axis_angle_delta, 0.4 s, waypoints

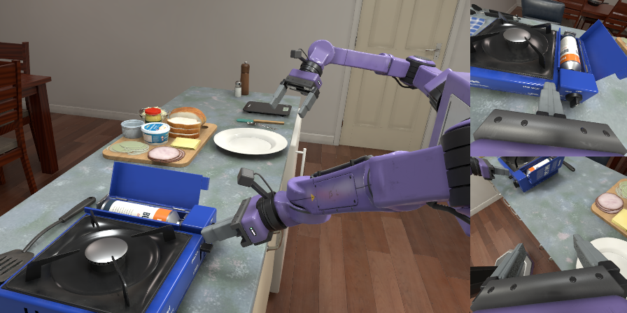R 497 -299 210, 38 59 -72, 86 -52 3, 94. L 590 220 89, 85 -4 -53, -4 -100 0, 0. Camera 432 824 522, 17 -90 -39, -98 -21 5

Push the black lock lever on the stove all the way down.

right position: 0.0 0.0 0.0; rotation: -0.56 -0.67 0.50 0.3
left position: 0.0 0.0 -0.6; rotation: 0.19 0.96 0.19 0.4
